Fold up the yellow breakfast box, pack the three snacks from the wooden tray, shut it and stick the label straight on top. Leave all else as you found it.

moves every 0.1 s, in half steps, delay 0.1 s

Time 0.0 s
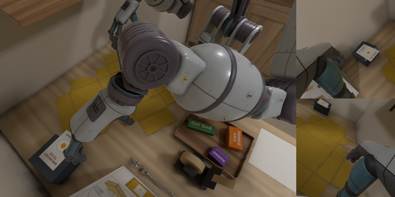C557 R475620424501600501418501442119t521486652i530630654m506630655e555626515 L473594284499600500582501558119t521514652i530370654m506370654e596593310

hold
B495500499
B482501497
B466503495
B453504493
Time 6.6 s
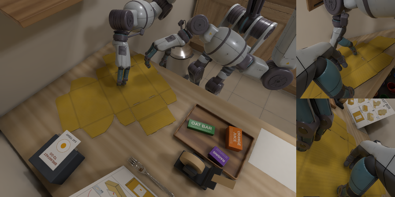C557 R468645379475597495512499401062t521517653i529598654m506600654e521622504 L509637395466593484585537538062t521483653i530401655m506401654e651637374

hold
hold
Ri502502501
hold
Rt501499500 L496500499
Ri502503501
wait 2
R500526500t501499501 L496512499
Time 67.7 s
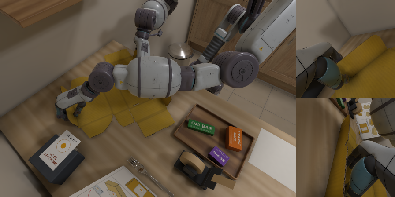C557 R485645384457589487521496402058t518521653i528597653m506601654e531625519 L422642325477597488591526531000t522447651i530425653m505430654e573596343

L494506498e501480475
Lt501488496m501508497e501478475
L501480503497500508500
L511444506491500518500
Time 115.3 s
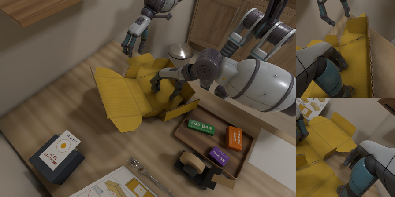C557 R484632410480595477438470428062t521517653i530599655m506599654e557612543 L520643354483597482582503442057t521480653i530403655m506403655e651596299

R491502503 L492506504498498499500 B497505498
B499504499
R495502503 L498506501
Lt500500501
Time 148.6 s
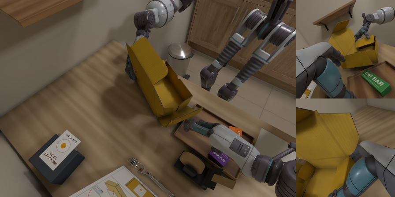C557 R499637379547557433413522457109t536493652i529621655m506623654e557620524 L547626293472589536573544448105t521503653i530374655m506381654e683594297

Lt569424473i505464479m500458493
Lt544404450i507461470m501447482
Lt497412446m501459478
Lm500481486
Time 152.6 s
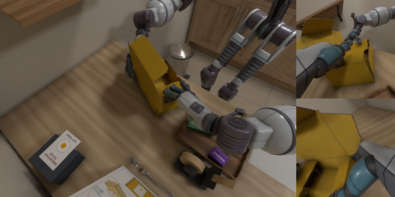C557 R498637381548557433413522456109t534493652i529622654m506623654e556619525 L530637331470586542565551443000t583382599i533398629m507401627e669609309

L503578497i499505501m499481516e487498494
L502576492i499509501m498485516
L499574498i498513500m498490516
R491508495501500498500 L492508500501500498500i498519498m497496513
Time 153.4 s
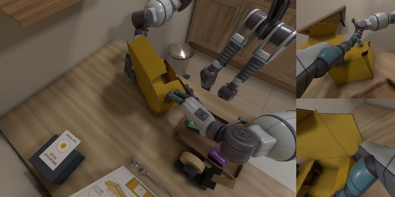C557 R497637381549556433413525457110t531492652i529621655m506623654e555620524 L531636327465581546561558446000t583382599i532409628m507390639e671611311

Lm499507503
Lm500505501
R503508497 Li500499500
Lm501504500
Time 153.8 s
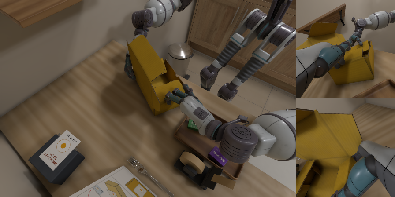C557 R497637381549555433413525457110t530492652i529621655m506623654e555619524 L531636327466582545562556445000t583382599i533404628m505397640e671610310

L498520506m501504499
Lm501503499
Lm501503499
hold
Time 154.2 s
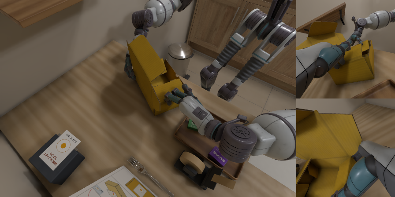C557 R497637381549555433413525457109t530492652i529621655m506623654e555619524 L530636328466583545562555445000t583382599i533403628m506399638e671610310

Lm502502500
hold
hold
R504508499498496506500 Lm501501501
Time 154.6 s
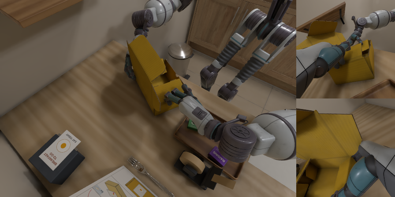C557 R497637381549555433413525457109t530492652i529621655m506623654e555619524 L530637328467583545563555445000t583382599i533403628m507400636e671610310

R505506504
R505506506498496506500
R504506507496494505500 Lm501501502
R503508509495494509500
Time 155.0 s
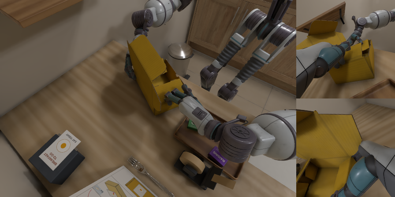C557 R498637381550555433414525456109t531493652i529621655m505623654e555619525 L530637327467583545563555445000t583382599i533403628m507399635e671610310

R503510511493494510500 Lm500500502
R503512511492494512500
R501514511491494514500
hold
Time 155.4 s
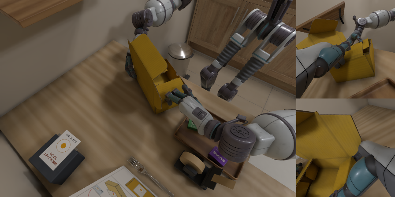C557 R498636383550554432414521453108t534493652i529621655m505622655e556619527 L531638328467583544563554444000t583382599i533403628m508400637e671610310

R500516506497496510500
Lm499500500
hold
hold
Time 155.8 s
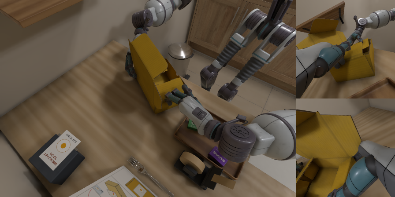C557 R498637383550554432414518451108t537493652i529621655m506621655e557618528 L531638328467583544563554444000t583382599i533403628m507399637e671610310

hold
hold
L507498492491504483500
L513488485483506472500
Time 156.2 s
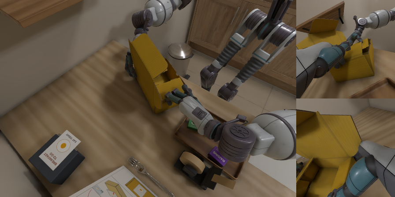C557 R498637383550554432414518452107t537494652i529621655m506621655e557618528 L531638328468584544563554444000t583382599i533403628m506399636e671610310

L507476492486506477500
R501514504 L500470506
L493472517m501500499
L490480520
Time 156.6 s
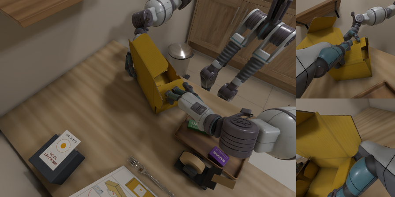C557 R498637384550554432414518452107t537494652i529620655m506621655e557618528 L533633327481590539567541438000t583382599i533403628m506400637e668603303

L485504527
L484522533m500499500
L487536529e492512512
L491538522
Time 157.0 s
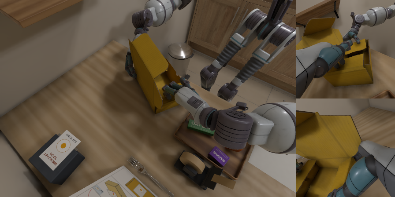C557 R498637384550554432414518452107t537494652i529620655m506621655e557618528 L530633333480590539567541438000t583382599i533403628m507399634e666605304

L494544513m499499503
L496544507m499501504
L496524501m499502503
Lm500504501
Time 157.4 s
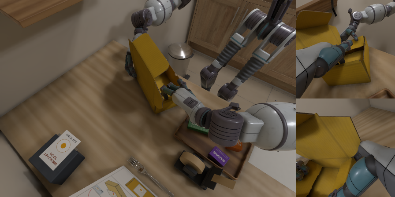C557 R498636384550554433415518451107t536493652i529620655m506621655e556618529 L529639336480590539567541438000t583382599i533403628m507396637e665607306

hold
Lm500504500
L499506498m500505499
L498514499503498503500
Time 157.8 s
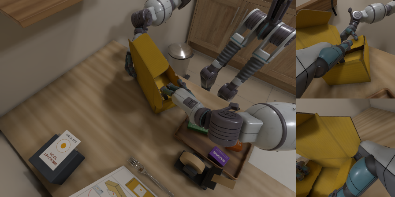C557 R498636384550554433415518451107t536493652i529620655m506621655e556618529 L529639336481590539567541438000t583382599i533403628m507397638e665607306

L498522501506498506500
L496528505m500504499
L496530507
L498526499500500500500
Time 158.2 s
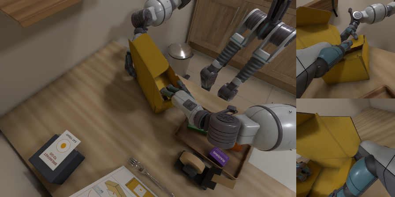C557 R498636384550554433415518451107t536493652i529620655m506621655e556618529 L528643337478588541566545440000t583382599i533403628m507399636e666609309

L503520490
L508514481m499502499
L508510480m499501499
L505506483
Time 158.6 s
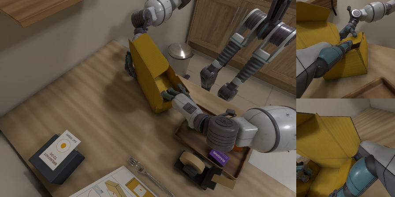C557 R498636384550554433415518451107t535493652i529620655m506621655e556618529 L529646335477588541566545439000t583382599i533403628m507398636e666610310

Lt497499499
Lm500506499
Lt501501500
Lt504503501m499507499
L501508490t504503501m499508498
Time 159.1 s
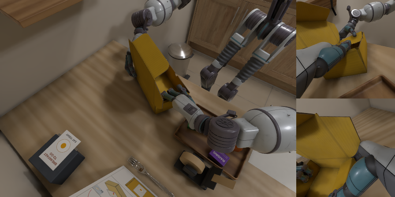C557 R498636384550554433415518451107t536493652i529620655m506621655e556618529 L530647334478589541565544439000t581381598i533402629m507396636e666610309

L502512488t504503501i499502500
L502518488m499509498
L502524488
L502530488t503503502m499510498
L502538486t503504503i500503499
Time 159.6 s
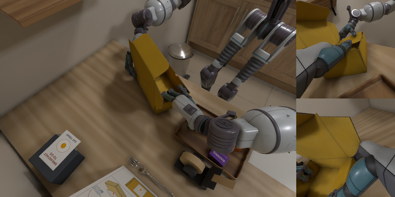C557 R498636384550554433415518451107t536494652i529620655m506621655e556618528 L530647334478588541565545439000t583381597i533402629m507396636e666610310

L504542487m499511498
L504548487t503505505
Lt503506506m499512499
hold
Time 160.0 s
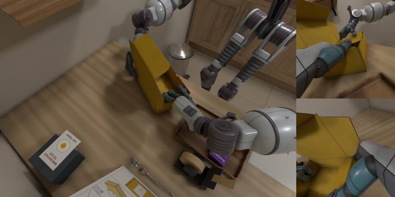C557 R498636384550554432415517451106t536495652i529621655m506621655e556618528 L530648334478588543565546439000t584380593i533402628m507396636e665610310

Li500503500m499513498
Lt502506508
Lt501506509i500503500m499513498
L499540498t501507510
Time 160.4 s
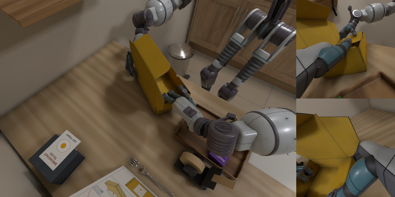C557 R499636384550554432414517451106t537495652i530621655m506621655e557618528 L530648333479588543565546440000t585380593i533403628m507397636e665610310

L497536503t500507510i499503500m499513498
L494532506t498507511m499513498
R496516501 L493530510t497507511
L495530509t496506511
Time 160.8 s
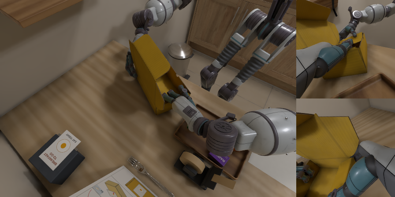C557 R498636384550554432414517451107t537494652i530620655m506621655e557618528 L530648334479587544565546440000t587383597i533405628m506400636e664611310

Lt495505510i500499500
Li501498500m500507498
Lt495503508m500506497
Lt494503507m500505497
L497538503t494502507i500499500m500504497
L496544505t493502506m501503498
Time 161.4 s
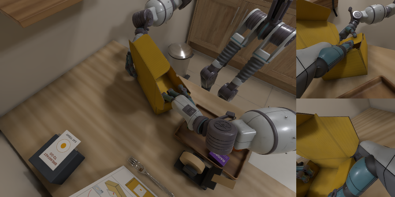C557 R498636384550554432415517451107t537494652i529620655m506621655e557618528 L530647335479587544565546440000t586384600i533404628m506403636e664611310

L496546507t494502506m501503498
L496550507t494502507m501503498
Lm500502498
hold
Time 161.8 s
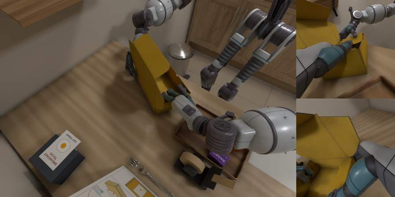C557 R498636384550554432414517451107t537494652i529620655m506621655e557618529 L529648335479587545566546441000t584382598i533403628m507402635e664611311

Lt493503508m500502499
Lm500502499
Lt493503509m501502500
L496536505t494504509m501502500
L496528505m500501500
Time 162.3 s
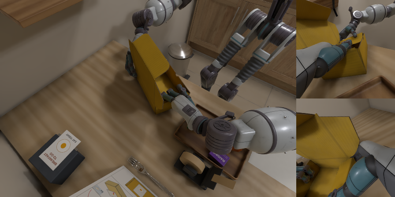C557 R498636384550554432414517451107t536494652i529620655m506621655e557618529 L530648336479587545566546441000t583381597i533403628m507400635e664611311

L496518505t494504509
L498512506t496504508
L496514505t497504506
Lt498503505
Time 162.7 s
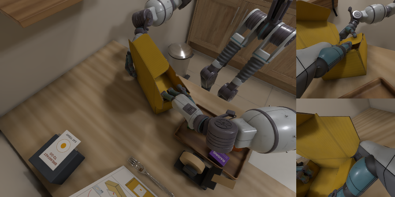C557 R498636384550554432415517451107t536493652i529620655m506620655e557618529 L530647336479588544566546440000t580383602i533403628m507400636e665611310

L497518503m500501500
Lt501502502m500499500
Lt501502501
L498516501t502501500
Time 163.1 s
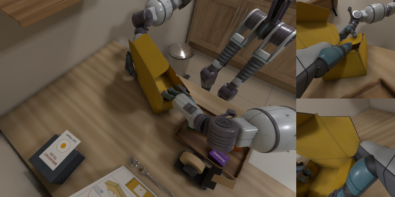C557 R498636384550554432415517451107t536493652i529620655m506620655e557618529 L530646336478588543566545440000t580384603i533403628m507400636e666611310

L500514500t502502502
L501512498t503502502
L501510496t502502501
L501510496t503501500m500500501
Lt503502499
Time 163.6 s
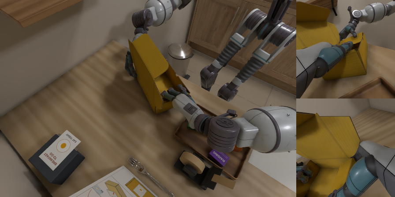C557 R498636384550554432415517451108t536492652i529620655m506620655e557618529 L530646335478588542566545440000t582384602i533403628m507398636e666611310

Lt503502499m500501500
Lt503502500
Lt502501500
L501508498t502501500m500502499
L502510494t501501499
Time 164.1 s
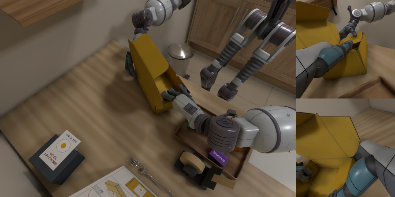C557 R498636384550554432415517451108t536492652i529620655m506620655e557618529 L530647335478588541566545440000t584383599i533403628m507398636e666610310

L502510492
L503510490m499503500
Lt502501501
Lt501501501m499504499
Lt501501502m499505499
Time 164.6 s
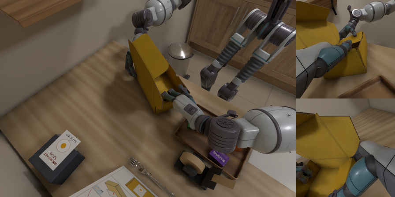C557 R498636384550554432415517451108t536492652i529620655m506620655e557618529 L530647334478589541566544439000t583382597i533402629m507396637e666610310

Lt502502502m499506499
hold
L503508490t501502502i499501500
L504506489m500507498
L505506485e507496496
L503504484t501502502m500508498e507494496
L503504484i500502499e507498498
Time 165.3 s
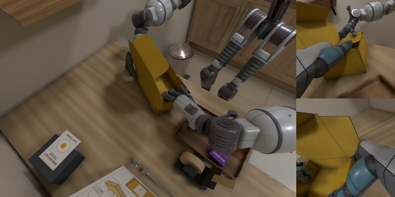C557 R498636384550554432415518451108t536493652i529620655m506620655e557618528 L531647334478589541566544439000t584382598i532402629m507396637e667610309

Lm499509497e506502500
Lt500502502
hold
L502506488i501502500m500509497
L502512488
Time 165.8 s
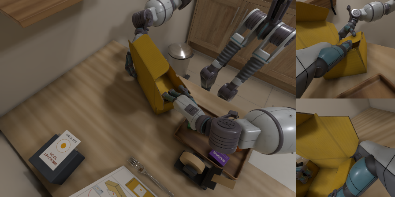C557 R498637384550554432414518451107t537493652i529620655m506620655e557618528 L531647333479589540566544439000t583382598i533403628m507397637e667609309

L501518490m500509497
L501524490m499510497
L503530490m499510497
L503536490i499501499m499510497
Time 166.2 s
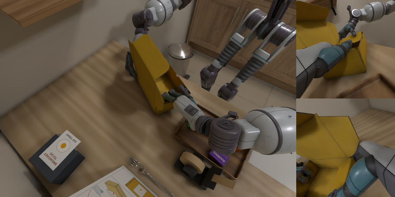C557 R498636384550554432414517451107t537494652i529620655m506621655e557618528 L531647334478589541566544439000t583382597i534403629m507397636e666610309

L503540490
L501546490t500503505
L501550490t500504507
hold
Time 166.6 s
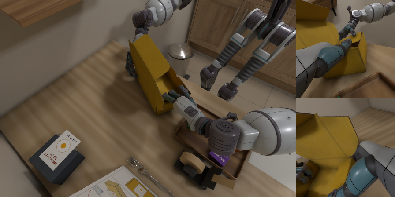C557 R499636384550554432414517451107t537494652i529621655m506621655e557618528 L531648333478588543565545439000t584380594i533403628m507397635e666610310

L500548492t499505508m499511499
L500548492t498505509
hold
Lt497505510i500502500m499512499
Lt497506510
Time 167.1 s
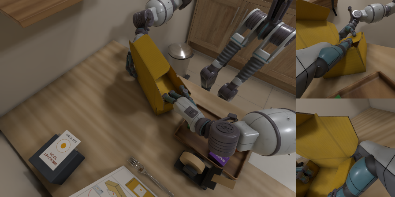C557 R499636384549554432414517451107t538494652i530621655m506621655e557618528 L531648333479587544565546440000t586381594i533403628m507397636e666610310

L500550494t497506511i500502501
L500552494t496507512
L500554494t495506512m500512498
Lt495507512i500501500
Lt494507513
Lt494507513
Lt494507513i500501499m499512498
L500554494t494507514
L498540499t494508514
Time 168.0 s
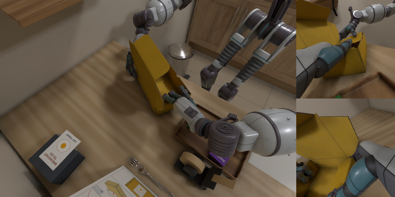C557 R499636384549554432414517452107t538495652i529621655m506621655e557619528 L531648333479587544566546440000t584381596i533404629m506398636e665610310

L495526503t493507513
L493514508t493507512m501512497
L493504510495496503500t494505509i500499500
L499508510497496495500t494504508m501508496
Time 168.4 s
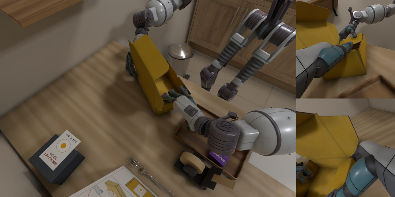C557 R498637383549554432414517452108t538493652i529620655m506621655e557619528 L531646334480588544566545440000t582386604i533404628m506403637e665610309

L504514507502496488500t497501503m500505496
L509518505505498483500m500502497
L510520503506498481500t499499499m500501498
L509518497504498487500t500499499m500500499
